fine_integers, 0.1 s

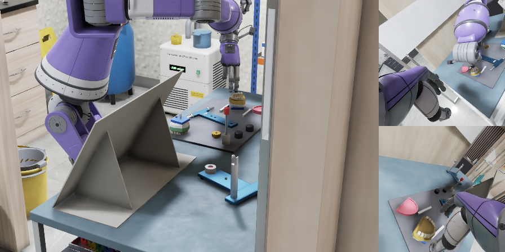R 448 3 95, 0 0 -100, 8 -100 0, 70, tips 15 4 125, 24 89 126, 6 90 125, -10 40 66. L 448 265 292, 0 0 -100, -71 71 0, 39, tips 15 -20 124, 24 -73 125, 7 -74 126, -10 -41 66. Base. Camera 510 -1973 798, -10 91 -40, 99 11 0
44757,338,9462,31388,1244,-6,7043,1508,426,12469,2360,8939,12562,586,9000,12531,-992,4000,6639,44784,26536,29222,-12021,29009,-17,3869,1490,-1975,12409,2385,-7319,12528,656,-7368,12557,-1013,-4076,6567,0,0,0

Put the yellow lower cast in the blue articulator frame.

46358,409,7662,31393,1248,-7,7050,1519,417,12486,2338,8930,12559,585,9021,12532,-1036,4015,6591,44793,26540,29203,-12023,29012,-15,3878,1491,-1976,12408,2397,-7386,12513,606,-7420,12583,-1012,-4076,6576,-4,-14,-1
